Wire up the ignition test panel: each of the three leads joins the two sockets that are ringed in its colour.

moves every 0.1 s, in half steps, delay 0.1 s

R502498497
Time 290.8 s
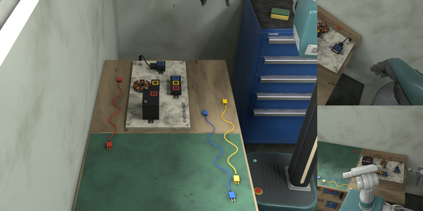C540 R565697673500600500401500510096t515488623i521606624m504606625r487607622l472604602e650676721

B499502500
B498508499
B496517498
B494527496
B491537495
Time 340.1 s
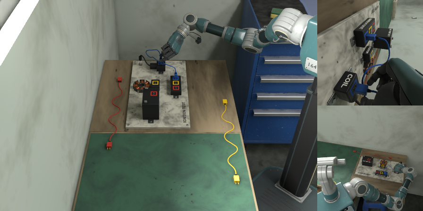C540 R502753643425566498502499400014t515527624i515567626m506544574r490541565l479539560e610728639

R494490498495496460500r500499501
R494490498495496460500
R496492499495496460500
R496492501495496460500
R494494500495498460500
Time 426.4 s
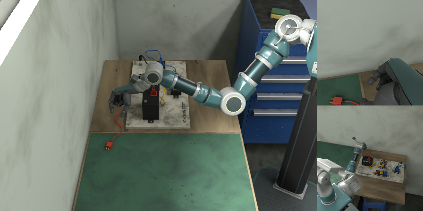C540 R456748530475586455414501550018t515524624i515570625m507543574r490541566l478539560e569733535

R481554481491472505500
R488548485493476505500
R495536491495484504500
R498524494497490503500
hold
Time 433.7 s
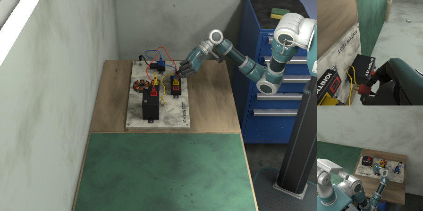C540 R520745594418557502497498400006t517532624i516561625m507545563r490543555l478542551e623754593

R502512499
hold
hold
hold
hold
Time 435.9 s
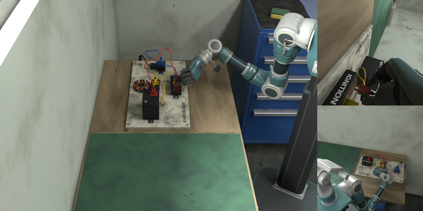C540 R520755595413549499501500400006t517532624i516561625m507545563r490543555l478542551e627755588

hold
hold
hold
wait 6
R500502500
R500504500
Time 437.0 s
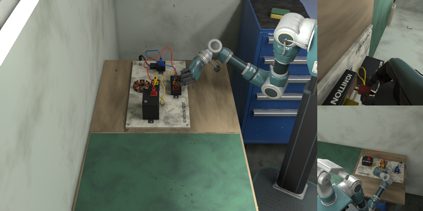C540 R520755595413549499501500400006t517532624i516561625m507545563r490543555l478542551e627755588

R502506499497500499500
R502506499
R503508501494500500500t501513496
R501510502492500503500
R501512502490500501500
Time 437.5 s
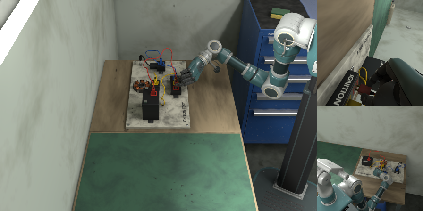C540 R520756595413549498501498400006t517533624i516561625m507545563r490543555l478542551e627755588

R499514503489500500500t502516495i502483494
R499514503489500500500t503519493i503480492
R499512503493500498500t504522492i504478491
R501512502t505524490i505475489
R500510500499500498500t505527489i505472487
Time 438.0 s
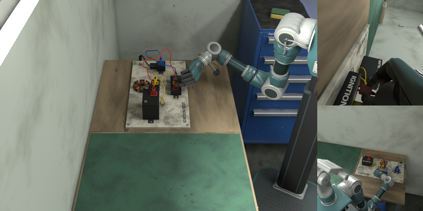C540 R520758595412548494501489401005t516533624i516561625m507545563r490543555l478542551e627755587

R500510500t505528488i505471486
Ri506471486
hold
hold
hold
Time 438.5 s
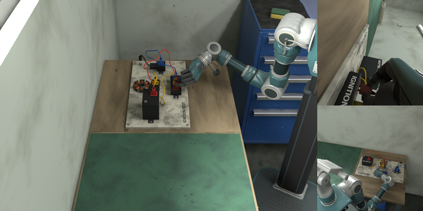C540 R520758596412548493502488401004t516534624i515561625m507545563r490543555l478542551e627755587

hold
hold
hold
hold
hold
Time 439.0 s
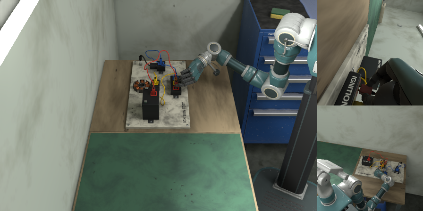C540 R520758596412548493502488401004t516534624i515561625m507545563r490543555l478542551e627755587

hold
R499508498506502500500
R501506496513502500500
R500506494516502498500t507527488
R500508494514502497500
R501510496506500498500
R501512497497500499500
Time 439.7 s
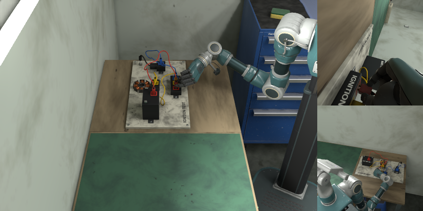C540 R520758595412548498500497400004t517533624i515561625m507545563r490543555l478542551e628755587

R500512500
hold
hold
hold
hold
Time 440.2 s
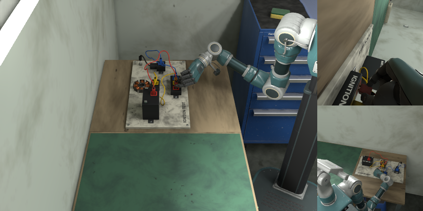C540 R520758595412548498500495400004t517533624i516561625m507545563r490543555l478542551e628755587

hold
R503506497506500498500t503522492i504478491
R502502495510500499500t501508498i501492498
R502502495t500499500i500501500
Rt500499500
R503502497502500499500t500499500i500502500
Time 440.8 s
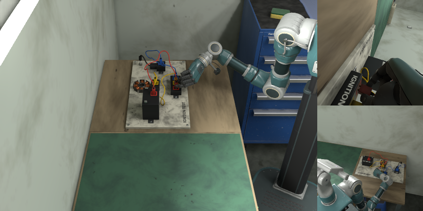C540 R520758595412548499500499400007t517531624i515562625m507545563r490543555l478542551e628755587

Rt500499500i500502500
R499492498502500493500t501498500i500503500
R497484497502500487500t501498499i500501500
R495478498501500478500
R493478498498498471500t499498499
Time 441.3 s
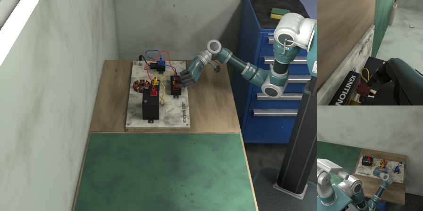C540 R520757595416554500500501400010t519530624i515565625m507545563r490543555l478542551e627755589

R493480498497496467500t498498500e448484546
R495486498497496463500e446482545
R497490497497496463500m500499504r500499502l500499501
R497490499496496463500t498500501i499501500m500499506r500498506l500498505
R496492499496496463500i500501500m499499508r500498504l500499504
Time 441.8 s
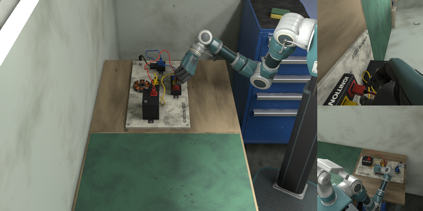C540 R519754595436576496503497400012t517527624i515565625m507544565r490543557l478541551e616751600

R496492499496496463500i500501500r500497504l501499506
R496494499496496465500t499500500m499500505r500498504e453466542
R497496499494498466500m500500502l501499504e460460550
R496496499494498466500m500500502l500500502e464454555
R495496498494498466500m500500502r500500502e463452551
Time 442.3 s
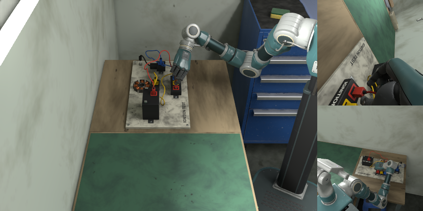C540 R518753595462592490504491400012t515527624i515566625m506543572r490539564l479539559e605743611

R495496498496498472500l500500501e467458539
R499498498496500478500e475468526
Rr500501501
R501500497499500496500
R501500497
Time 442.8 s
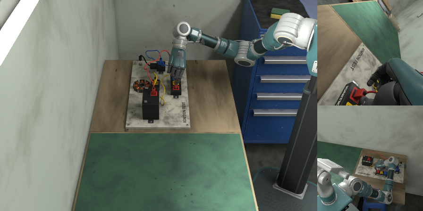C540 R518753595481597487502487401012t515527624i515566625m506543574r490540566l479539560e599734620

hold
hold
R501498502t500505500i500496500e497492510
R499498504498500501500e499488515
R499498504t500505500i500496500
Rt499505500i500496500
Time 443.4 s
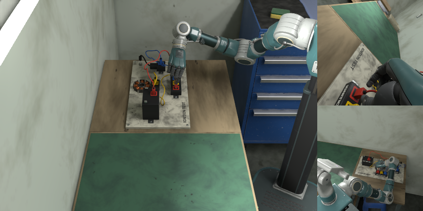C540 R518753596481597486503486401007t516531624i516563625m506543574r490540566l479539560e599733621

R499500498t499504500i500496500e498492505
R501502497t500501500i500499500e500488511
R501504497t501505498i501494498m500500499r500500499l500500499
R503506497t500501500i500498500m500501500r500500501l501500500
R501506496t500503499i500497499r499500500
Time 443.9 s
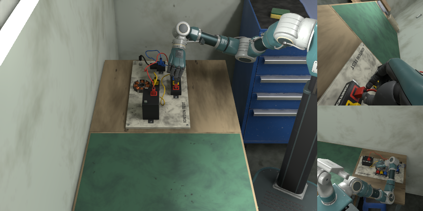C540 R518753596480597486503486401000t515537624i516557624m506543574r490540565l478539559e599731623

R502506493t501506499i501495499m500500498r500500498l500500498
R500508494t501510497i501491497m500500497r500500497l500500497
R500510494m500500497r500500497
Rt502509497i501492497m500500497r500500497l501501497
Rt502509497m500500497r500500497
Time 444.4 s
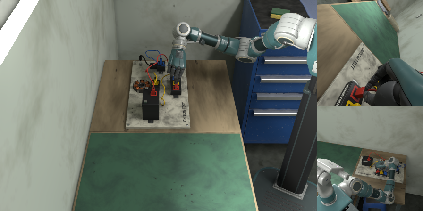C540 R518753596480597486503486401000t514538623i516556625m506544571r490540563l479539557e599732623

Rm500500497r500500497l501501498
Rm500500497r500500497l500500498
hold
Rm500500497r500501497l500500498
hold
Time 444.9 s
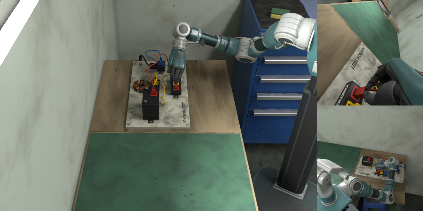C540 R518753596480597486503486401000t514539623i516556625m506544567r490540559l479540553e599732623

hold
Rm500500497r500501499l500501499
hold
hold
Rm500501499r499501499l500501499
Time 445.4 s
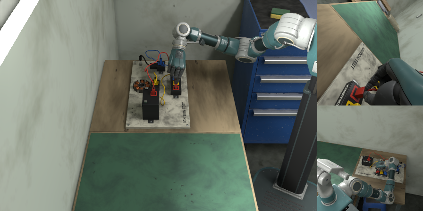C540 R518753596480597486503486401000t514539623i516556625m506544563r490541557l478541552e599732623

hold
hold
hold
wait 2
R502510495
R502512495
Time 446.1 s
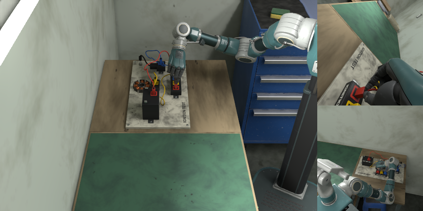C540 R518753596480597486503486401000t514539623i516556625m506545563r490542556l478542551e599732623

R502516495
R502520495
R502522495
R502526495
hold
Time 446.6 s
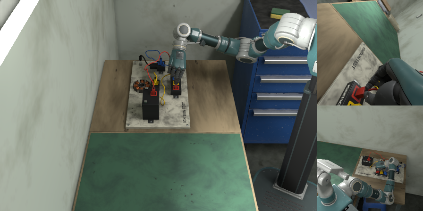C540 R518754595479597486503486401000t513539623i516556625m506545563r490542556l478542551e600732623

hold
R500518494
R500512494
R501506496
R501500496
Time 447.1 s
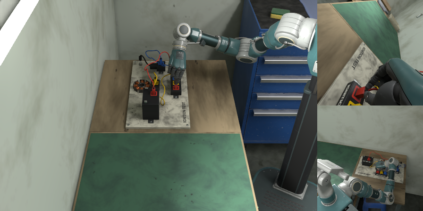C540 R518754596480597486502486401000t513539623i516556625m506545563r490542556l478542551e600732623

hold
hold
hold
hold
hold
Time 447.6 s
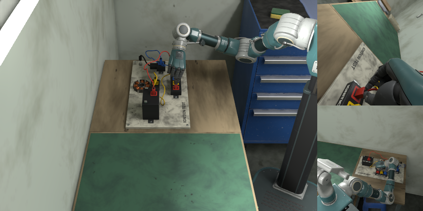C540 R518754595480597486503486401000t514538623i516555624m506545563r490542556l478542551e600732623

hold
R501498496t502506498i501495498m500500501r500501501l500499501
R499496498t502495500i500506500m500498504r500499504l501498503
R499490498t501482501i499518501m500499506r500498508l501498506
R502482499t501478501i499521501m500499506r500499506l501498507
R506466500t500482501i499517501m500500504r500500503
R511446500t500488500m500500506r500500502
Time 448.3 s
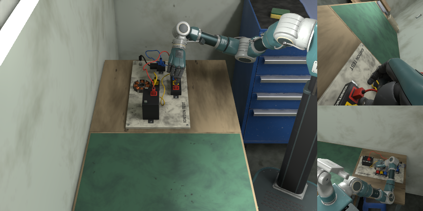C540 R518752595480597486503486401021t515522624i515573625m507544569r490541563l479539558e599731623

R515424501t499492500r500500502l500500501e493468528
R523412498e497454539
R533408497t500501500r500500502e500458536
R545412497
R564428496
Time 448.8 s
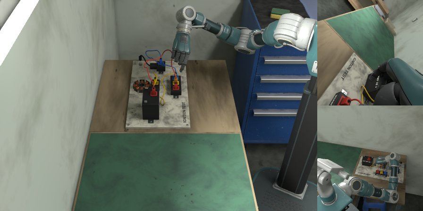C540 R522734596480597486503486401033t515513624i515578626m507544574r490541565l478539559e599724630

R582446497499500498500
R595462498e564494518
R595470498e574484525
R576478499e562486519
R550486497e537496508
